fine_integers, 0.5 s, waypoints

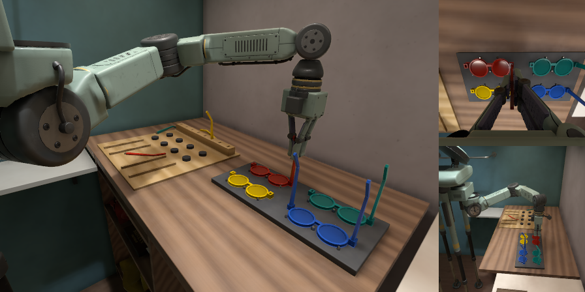R 706 -153 917, -1 0 -100, -5 -100 0, 4. Base. Camera 207 -403 1135, 64 67 -37, 73 -68 3
70641,-15327,91720,31370,-833,-125,403,0,0,0

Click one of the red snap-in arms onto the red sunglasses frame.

70647,-15337,91474,31370,-839,-46,1803,0,-2,0
